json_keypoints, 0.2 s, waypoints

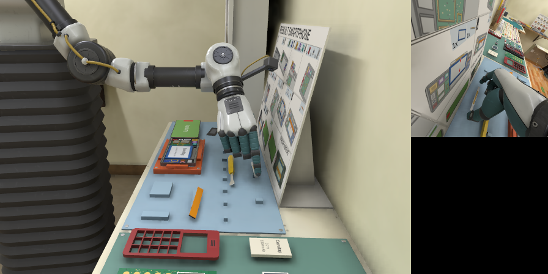R 545 -484 854, 27 -4 -96, -15 -99 0, 54, tips 15 0 125, 16 93 126, 7 44 74, -10 40 66, -21 39 60. Base. Camera 361 -1104 1132, 12 93 -34, 99 -13 0
{"arm": {"points": [513.5, -479.0, 970.0, 551.0, -447.0, 854.5, 539.9, -520.3, 854.4], "thumb": [15.2, -0.5, 124.7], "index": [15.5, 93.4, 125.9], "middle": [6.6, 44.0, 74.0], "ring": [-9.7, 40.3, 65.9], "little": [-21.3, 39.0, 59.7]}, "base": [0.0, 0.0, 0.000]}

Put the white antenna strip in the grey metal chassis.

{"arm": {"points": [512.7, -479.9, 962.8, 550.8, -447.7, 847.5, 540.4, -521.0, 847.4], "thumb": [15.2, -0.6, 124.7], "index": [15.6, 93.3, 126.1], "middle": [6.6, 43.9, 73.3], "ring": [-9.8, 40.5, 65.2], "little": [-21.0, 39.1, 59.1]}}
